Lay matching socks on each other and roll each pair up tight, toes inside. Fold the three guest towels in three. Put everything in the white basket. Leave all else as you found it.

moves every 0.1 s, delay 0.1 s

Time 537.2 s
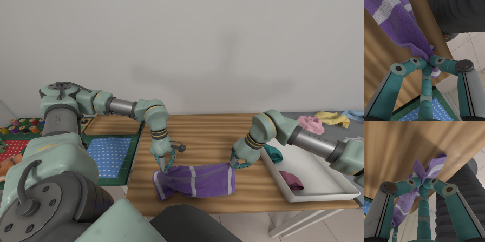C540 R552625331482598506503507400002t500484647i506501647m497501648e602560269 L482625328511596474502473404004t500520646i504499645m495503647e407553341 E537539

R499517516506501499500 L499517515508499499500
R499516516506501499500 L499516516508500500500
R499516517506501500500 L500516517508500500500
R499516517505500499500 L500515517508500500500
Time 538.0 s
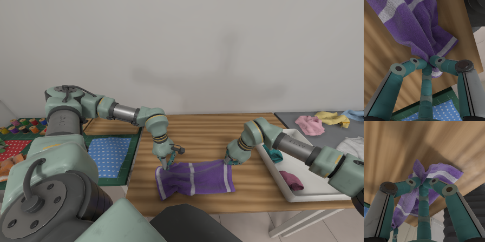C540 R552636343484597517503517402002t500484647i506501647m496500648e596568272 L482636340513599489503489401004t500519646i504499645m495503647e408556341 E537539

R499513519506501499500 L499513518508500499500
R499513519506501499500 L500513519508500500500
R499513519506501498500 L499512520507500500500
R499513519506501498500 L500512520507500500500
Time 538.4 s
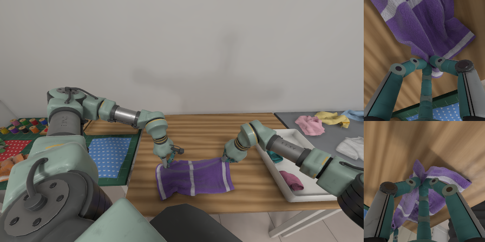C540 R552641349485596522502523403002t500484647i506501647m496500648e593572274 L482641346513599498503497400004t500519645i504499645m495503647e408557341 E537539

R499512520506500498500 L499511520507499499500
R499511521506500498500 L499511520507499499500
R499510521506500498500 L499510521508499499500
R499509521506501498500 L499509521508500500500
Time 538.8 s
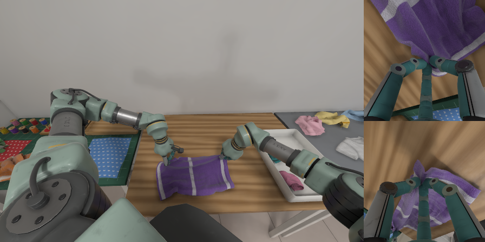C540 R551645356487595528502529404002t500484647i506501647m496500648e588575276 L482645353514599505504504400004t500519645i504499645m495503647e409559342 E537539

R499507521506501498500 L499508521507500500500
R499507521506501498500 L499507522507500501500
R498506522506501499500 L499506522507499501500
R499505522506501499500 L499505522507499501500
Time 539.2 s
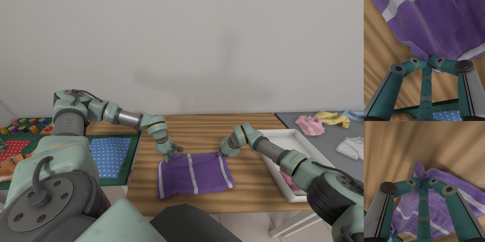C540 R551648363489594534502534406002t500484647i506501647m496500648e582578278 L481648360514598512504512401004t500519645i504499645m495503647e410560342 E537539

R499504521506501499500 L499504521507499501500
R499503519505500499500 L500503520506500501500
R499502516504500499500 L500501517505500501500
R499501512503500499500 L500500513504500501500
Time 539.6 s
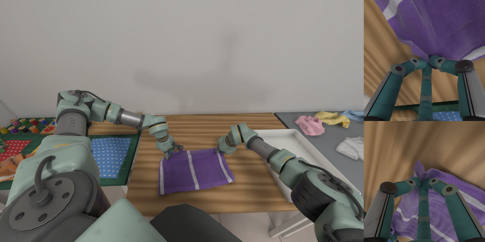C540 R551650370490592539502539408002t500484647i506501647m496500648e575580280 L481650367513597519505519402004t500519645i504499645m495503647e412561343 E537539

R500499507 L500499508
L500499503
hold
R500498498
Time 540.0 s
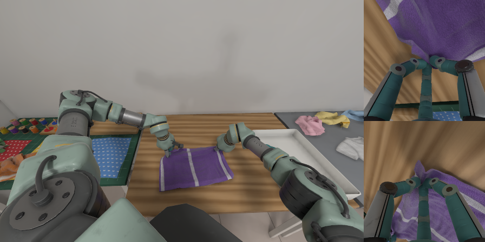C540 R551651374491591541502541409002t500484647i506501647m496500648e570581282 L481650371512597522505522403004t500519645i504498645m495503647e413561344 E537539

hold
hold
R500499497 L500500498
R500501496 L500501497
R500503495499500500500 L501503496499500500500
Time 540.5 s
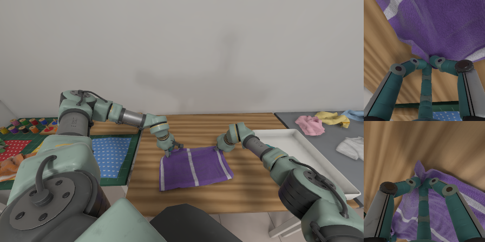C540 R551651374491591541502542409002t500484647i506501647m496500648e570581282 L481651371512597522505522403004t500519645i504498645m495503647e413561344 E537539

R500505494498500500500 L501505495498500500500
R500506493 L502506494
R500507492497500499500 L502507494497500500500
R500508491497500499500 L502506493497500500500
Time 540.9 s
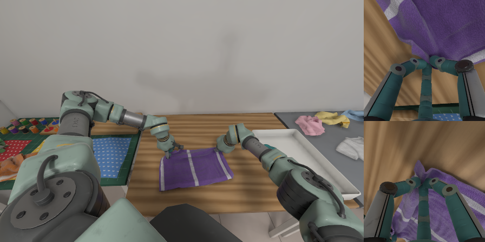C540 R551653373491591540502540408002t500484647i506501647m496500648e569581282 L481653370512597521505520402004t500519645i504498645m495503647e413562344 E537539

R500507490497500499500 L502506492496501500500
R500507490497500499500 L502506491495501501500
R501506489496500499500 L502506491494500501500e509499505
R501506489496500499500 L502505490494500501500
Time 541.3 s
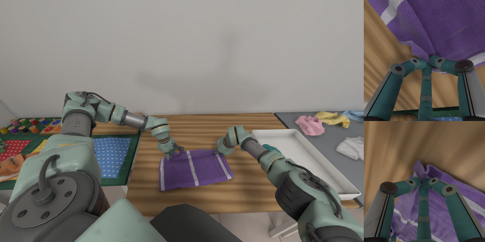C540 R551656371492593536502537407002t500484647i506501647m496500648e568582282 L482655368512598516504516401004t500519645i504498645m495503647e415562345 E537539

R500505490 L502504491495500501500
R500503491497500499500 L502503492
R500502492 L501502493497500501500
hold
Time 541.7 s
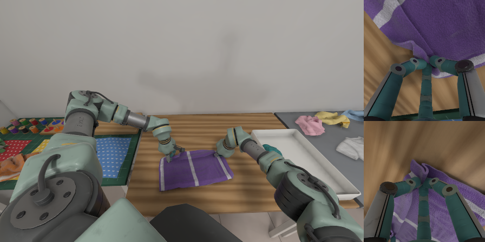C540 R551658369493594533503533406002t500484647i506501647m496500648e568583282 L482657366511599511504511401004t500519645i504498645m495503647e417562346 E537539

hold
hold
L500499498
hold
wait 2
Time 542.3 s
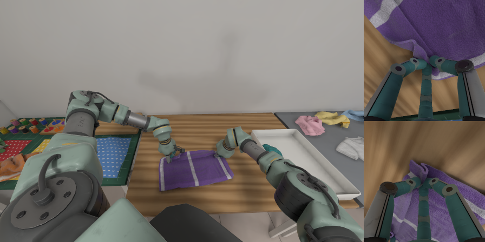C540 R551658368493595532503532405002t500484647i506501647m496500648e568583282 L482657365510599510504509401004t500519645i504499645m495503647e417562346 E537539

hold
R500497496
hold
hold
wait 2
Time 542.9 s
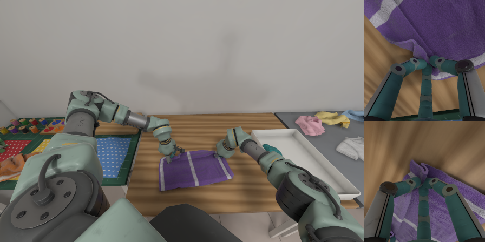C540 R551658368493595532503532405002t500484647i506501647m496500648e568583282 L482657365510599510504509401004t500519645i504499645m495503647e417562346 E537539

Rt500500497i492498495m508497494
Rt500494499i503505500m496504501
Rt500493499
Rt500490501i503505500m496504501
Rt500489501m496504500
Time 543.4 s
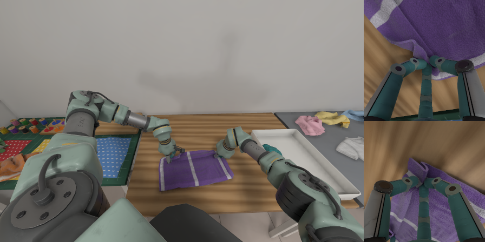C540 R551658368493595532503532405011t500478646i509505647m493503649e569583282 L482657365510599510504509401004t500519645i504499645m495503647e417562346 E537539

Rt500489501m496503500
Rt500489500m496503500
Rt500488500m498501499
Rt500488500
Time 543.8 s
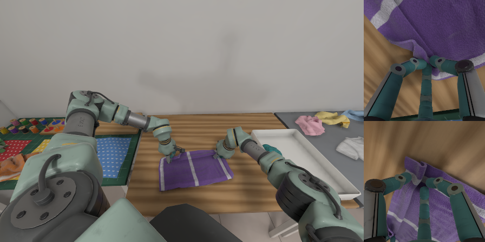C540 R551658368493595532503532405024t500464647i510506647m489506648e569583282 L482657365510599510504509401004t500519645i504499645m495503647e417562346 E537539

Rt500491500m501499499
Rm501500499
hold
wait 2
Lt500511501i506496501m498493500
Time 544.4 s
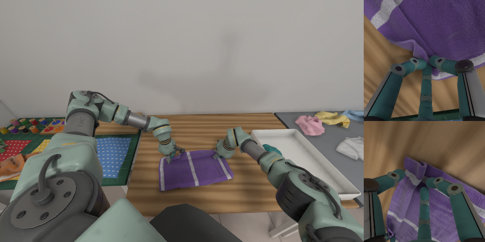C540 R551658368493595532503532405031t500454647i510506647m490506647e569583282 L482657365510599510504509401004t500519645i504499645m495503647e417562346 E537539

Lm498493501
Lt500512502
Lt500513501i503498501m497495500
Lt500512501m496496500
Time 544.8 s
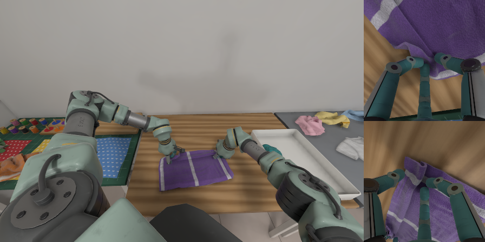C540 R551658368493595532503532405031t500454647i510506647m490506647e569583282 L482657365510599510504509401016t500530647i509495646m494497648e417562346 E537539

Lt500512500m495497500
Lt500510499m497498499
hold
Lt500504500
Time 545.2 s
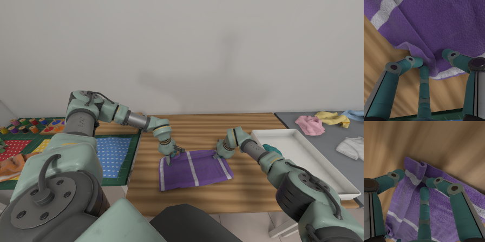C540 R551658368493595532503532405031t500454647i510506647m490506647e569583282 L482657365510599510504509401030t500544647i510494647m490494647e417562346 E537539

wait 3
R500493497500501500500 L501493498
R500488497 L501488498500499500500
R500481496500502501500 L501481498500498499500
R500477496500502501500 L501476498500497499500
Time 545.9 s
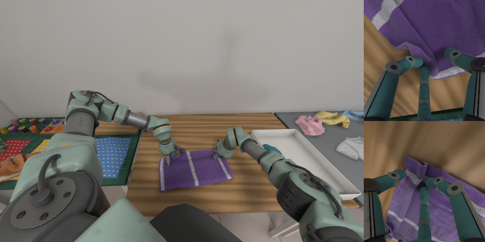C540 R551657368493595532502532405031t500454647i510506647m490506647e569582282 L482656365510599510504509401032t500547647i510494647m490494646e417562346 E537539

R500475495499504502500 L501474498499495499500
R500475494499506502500 L502474499499493500500
R500477492498510503500 L503478500498488500500
R499480491497513504500 L504480501498484499500
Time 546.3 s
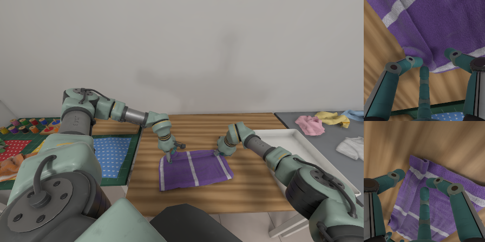C540 R551650367493595532498532405031t500454647i510506647m490506647e573578281 L483649365511599509509509401032t500547647i510494647m490494646e415559345 E537539

R499482489495516504500 L506482502497481499500
R498484487495518505500 L508483504497480499500
R496484485495518505500 L510484505497479499500
R495486483495518505500 L511486506497479499500
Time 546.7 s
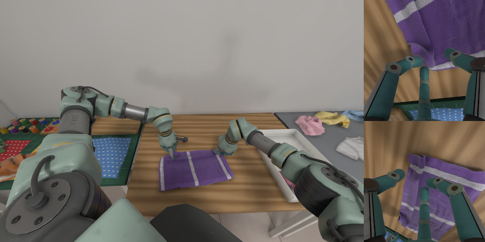C540 R550645364494596529483527405031t500454647i510506647m490506647e576575281 L484644366510599509527506404032t500547647i510494647m490494646e415558345 E537539

R495487482495518505500 L512487506497479499500
R495488482495518505500 L513488506497479499500
R494489482495518505500 L514489506497479499500
R493491481495518505500e505502498 L515491506497479499500
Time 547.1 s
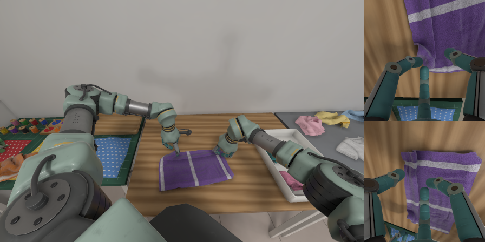C540 R549641360494597525463521409031t500454647i510506647m490506647e580572280 L488640368509599507548502412032t500547647i510494647m490494646e418557347 E537539

R493493481495518505500 L515493506497479499500
R493495482495518505500 L515495505497479499500
R493496483495518505500 L514496504497479499500
R493497484495518504500 L515497502497479500500
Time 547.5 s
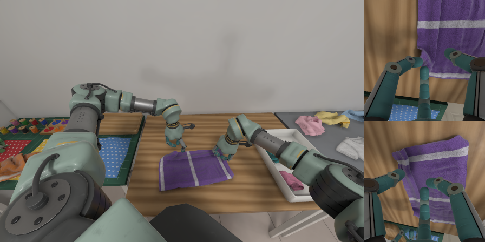C540 R547639354493597521445514417031t500454647i510506647m490506647e583573279 L492638370509599506566499425032t500547647i510494647m490494646e422557349 E537539

R493498485495518503500 L515498502497479500500
R492498486496518502500 L516498501497480500500
R491499486496517502500 L516499502497479500500
R490499485496517501500 L516500501497479500500e522502507
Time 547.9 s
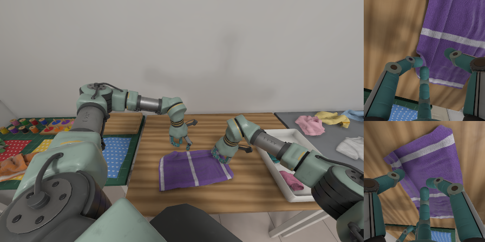C540 R545639350493598518430508429031t500454647i510506647m490506647e583573278 L497638371508600504581496442032t500547647i510494647m490494646e427558350 E537539

R490500485496517501500 L517500501497479500500
R490500485495517501500 L517501501497479500500
R489501486495517502500 L518501502497479500500
R489502486496517502500 L519503501497479501500
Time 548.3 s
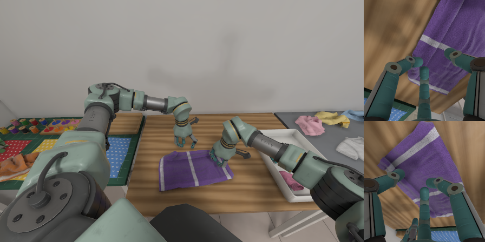C540 R541639346495599514418504443031t500454647i510506647m490506647e583574278 L502638372507600502592495461032t500547647i510494647m490494646e433559352 E537539

R488502486496517501500 L520503501497479501500
R488503486496517501500 L520505500497480501500
R487504486496517501500 L521505501497480500500
R487505487496517502500 L520506501497480500500
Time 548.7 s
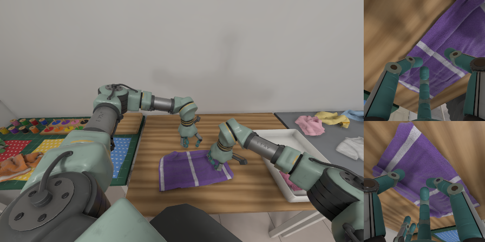C540 R538641342496599511409500459031t500454647i510506647m490506647e582575279 L508640373506600500598494483032t500547647i510494647m490494646e439561354 E537539

R487505487496516502500 L520507500497480500500
R487505488496515502500 L518507500497482500500
R489505490497512501500 L516506499498485500500
R492504491497510500500 L513505499498488500500
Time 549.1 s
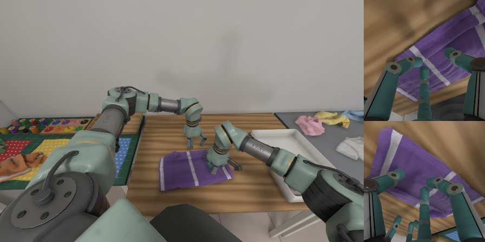C540 R534643338495600507403497475031t500454647i510506647m490506647e580578279 L514642373506600498600494504032t500547647i510494647m490494646e446563354 E537539

R495503494 L508503498499492500500
R497501496499504500500
hold
L501498499
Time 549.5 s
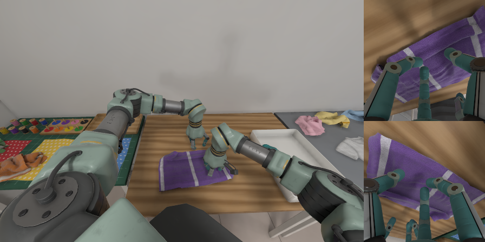C540 R532644337496600505401497484031t500454647i510506647m490506647e579579279 L517644373506600497599495515032t500547647i510494647m490494646e449565355 E537539

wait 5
R501499499
hold
hold
R500499499
hold
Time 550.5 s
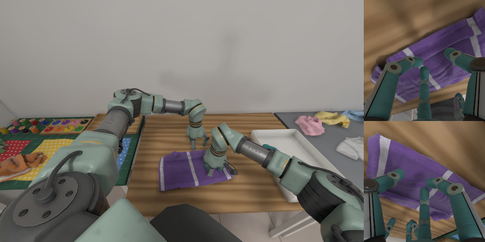C540 R532644337495600505401496485031t500454647i510506647m490506647e579579279 L517644373506600497599495516032t500547647i510494647m490494646e449565355 E537539

hold
R500500498 L501501499
R500502497500499500500 L502503499
R499505495 L504506500501500501500
R499507495499499499500 L505508501501499502500
R499509494 L506510501
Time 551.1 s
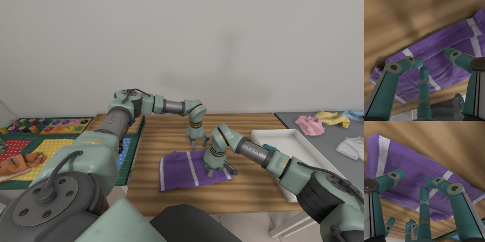C540 R532645337495600505401496484031t500454647i510506647m490506647e578580279 L518645374506600497599495516032t500547647i510494647m490494646e450566355 E537539

R499511495498499498500 L506511501501499502500
R499512494 L506512501501499502500
R498512495498499498500 L506512501502499502500
R499512495499499498500 L505512501502499502500
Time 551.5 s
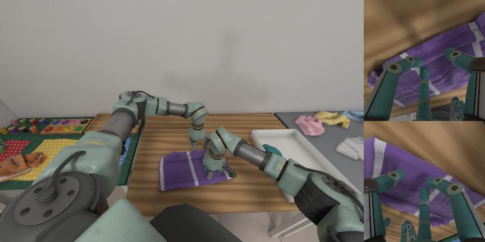C540 R531649335497600503401497483031t500454647i510506647m490506647e577581279 L519649374504600498599497517032t500547647i510494647m490494646e453568355 E537539

R499513496499499498500 L505512501502499502500
R500513496499499498500 L505512500501499502500
R500513497498499499500 L504512499501499502500
R500513498499499499500 L503512499
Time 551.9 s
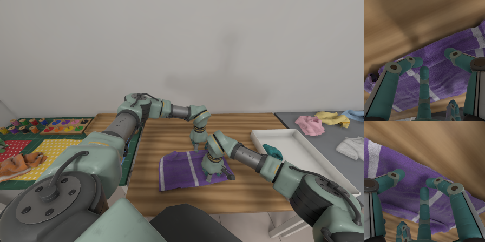C540 R531653334499600501402499482031t500454647i510506647m490506647e575583279 L521653375502600499598499518032t500547647i510494647m490494646e457570354 E537539

R500513498 L503512499
R499513498 L502511499
R500512498 L502510499
R500510499 L502508498
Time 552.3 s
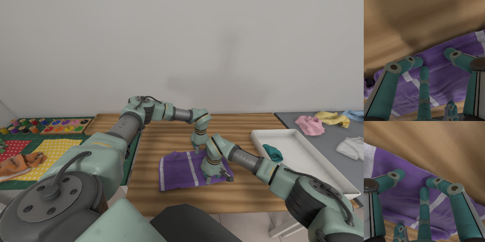C540 R531658334500600500402500482031t500454647i510506647m490506647e574586279 L522657375500600500598500518032t500547647i510494647m490494646e459572354 E537539

R500507499500500500500 L502505499
L501503498
R500502498
hold
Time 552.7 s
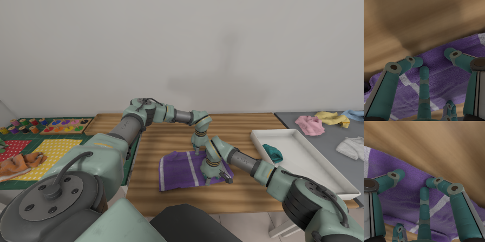C540 R531661334500600500402500482031t500454647i510506647m490506647e572587279 L522660375500600500598500518032t500547647i510494647m490494646e460574354 E537539

hold
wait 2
L500499500
L499499501
L499500502
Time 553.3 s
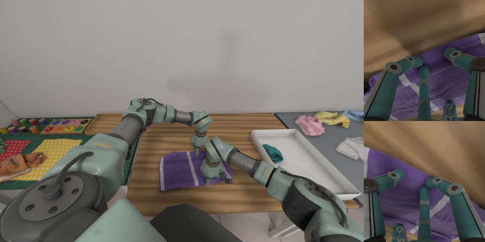C540 R531661334500600500402500482031t500453647i510506647m490506647e572588279 L522660375500600500598500518032t500547647i510494647m490494646e460574354 E537539

L499500503
R500500498 L499500504
L499500505
L499500505
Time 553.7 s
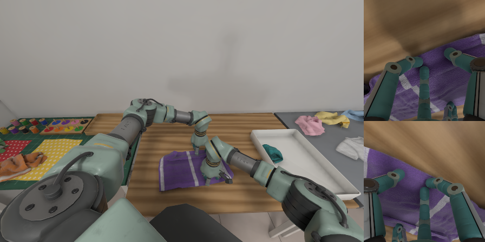C540 R531661334500600500402500482031t500453647i510506647m490506647e572588279 L522661377500600500598500518032t500547647i510494647m490494646e461574354 E537539

L499501506
L498501506500500501500
L498500506
L498500506
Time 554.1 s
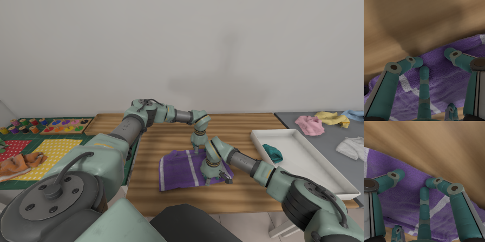C540 R531661334500600500402500482031t500453647i510506646m490506647e572588279 L522661379500600500598500518031t500547647i510494646m490494646e461575354 E537539

L498499506
L498500506
L498499506
L499500505
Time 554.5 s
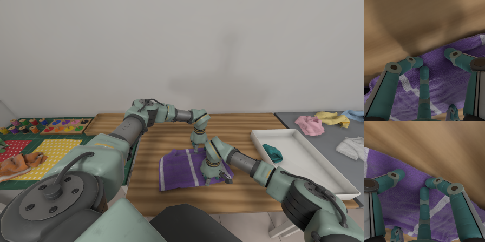C540 R531661334500600500402500482031t500453647i510506646m490506647e572588279 L521661381500600500598500518031t500547647i509494646m490494646e462575354 E537539

L499500504
L499499503
L499499503
hold
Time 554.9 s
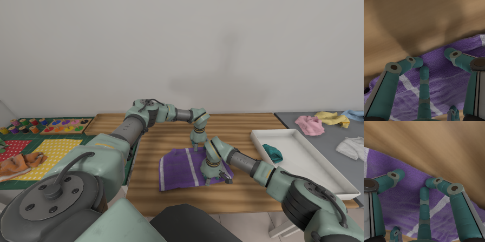C540 R531661334500600500402500482031t500453647i510506646m490506647e572588279 L521661383500600500598500518031t500547647i509494646m490494646e463575354 E537539

hold
hold
hold
R501500499t500505500i496498500m504497500 L500500498t500495500i497502501m504502501
R501501499 L500501498
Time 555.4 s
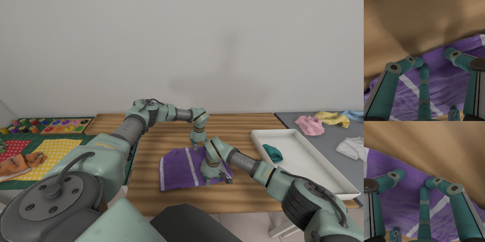C540 R531661334500600500402500482030t500453647i510506646m490506647e572588279 L521661384500600500598500518031t500547647i509494646m490494646e463575353 E537539

Ri496497500m504497500 Li496503500m504502500
Rt500505500i495497500m505497500 L500502498t500495500i495503500m505503500
R500501499t500505500m505497500 Lt500495500i494503499m506503499
Rt500506499i494497499m506497499 Lt500495500i494503499m506503499
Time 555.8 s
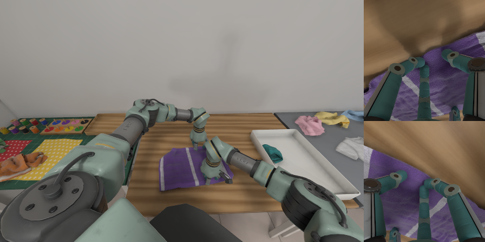C540 R531661334500600500402500482022t500459647i507504648m494503647e572588279 L521661384500600500598500518023t500542647i507497648m493496648e463575354 E537539

R501502499t500506500i498500499m506497499 Lt500495500i498500499m502501499
Rt500505500 Lt500494500
Rt500505500m504499498 Lt500494500
Rt500505500i498500499 Lt500494500
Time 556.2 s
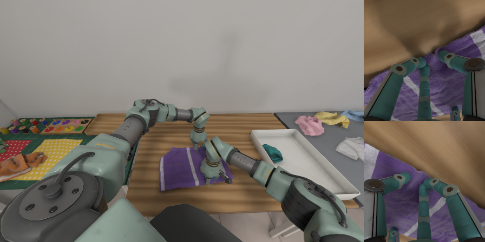C540 R531661335500600500402500481016t500465647i507503648m496501648e572588279 L521661384500600500598500518016t500535647i506498647m494497647e463575354 E537539

R501501498t500505500 Lt500494499
Rt500505500 Lt500494499
R501502499t500506500 Lt500494500
Rt500505500
